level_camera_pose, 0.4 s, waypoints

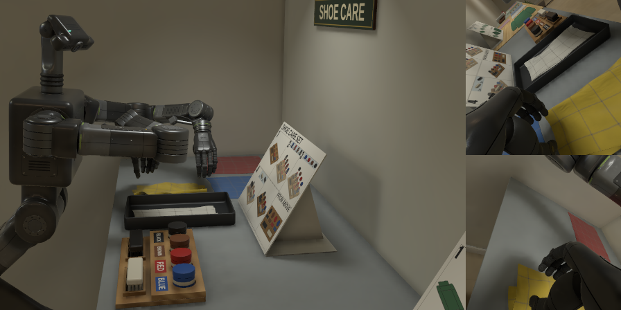R -315 534 1799, 0 100 3, 26 -3 97, 40, tips 15 19 124, 21 74 126, 4 74 125, -13 75 122, -28 77 109. L -111 536 1806, 0 100 -2, -15 2 99, 40, tips 15 -20 125, 21 -74 125, 4 -75 125, -12 -75 122, -28 -77 109. Base. Camera 602, 0 25 97, 100 0 0
R421634700500600503526497597040t500500500i500500500m500500500r500500500l500500500 L472634701500600498485502599040t500500500i500500500m500500500r500500500l500500500 B500500500

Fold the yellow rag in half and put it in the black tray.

R421634704501600503536497593040i500499500r500499500 L473634704500600498486502599040
